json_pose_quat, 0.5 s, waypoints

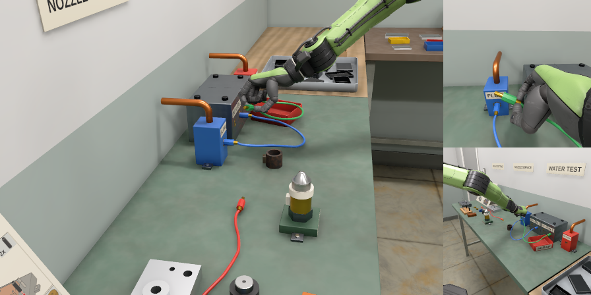R 474 -569 981, 54 21 -82, 56 -81 16, 0, tips 17 35 106, 19 55 108, 6 45 63, -10 43 55. Base. Camera 896 403 1417, -29 -84 -45, -93 35 -5
{"arm": {"position": [0.474, -0.569, 0.981], "rotation": [0.016, -0.903, -0.304, -0.304], "gripper": 0.000, "thumb": [0.017, 0.035, 0.106], "index": [0.019, 0.055, 0.108], "middle": [0.006, 0.045, 0.063], "ring": [-0.010, 0.043, 0.055]}, "base": [0.000, 0.000, 0.000]}

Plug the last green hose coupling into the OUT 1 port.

{"arm": {"position": [0.448, -0.603, 0.975], "rotation": [-0.111, -0.952, -0.051, -0.280], "thumb": [0.018, 0.042, 0.104], "index": [0.020, 0.050, 0.105]}}
